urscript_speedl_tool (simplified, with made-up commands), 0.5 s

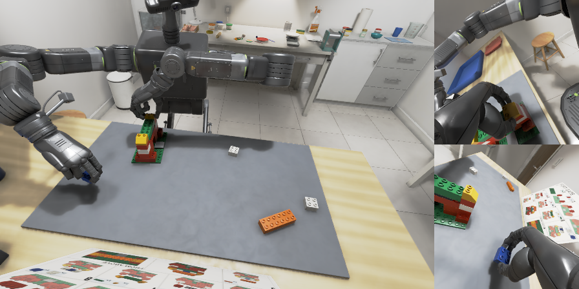R -330 453 356, 0 100 0, 92 0 -40, 27, tips 15 26 124, 24 67 125, 6 68 125, -10 43 56, -22 42 51. L -216 417 594, 0 100 0, 100 0 2, 31, tips 16 -24 124, 24 -69 125, 7 -69 125, -10 -43 56, -22 -42 51. Base. Camera 525, 4 68 74, 100 -5 0

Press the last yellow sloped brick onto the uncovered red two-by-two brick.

right: speedl(in_tool([0.001, 0.000, -0.001, 0.00, 0.00, 0.00]), a=5)
right: rq_move(223)
right: set_thumb([0.000, 0.000, 0.000])
right: set_index([0.000, 0.000, 0.000])
right: set_middle([0.000, 0.000, 0.000])
right: set_ring([0.000, 0.000, 0.000])
right: set_little([0.000, 0.000, 0.000])
left: speedl(in_tool([0.000, 0.001, -0.056, 0.00, 0.00, 0.00]), a=5)
left: rq_move(136)
left: set_thumb([0.000, 0.013, 0.001])
left: set_index([0.000, -0.012, 0.000])
left: set_middle([0.000, -0.014, 0.000])
left: set_ring([0.000, 0.003, 0.013])
left: set_little([0.001, 0.005, 0.014])
set_base([0.000, 0.000, 0.000])
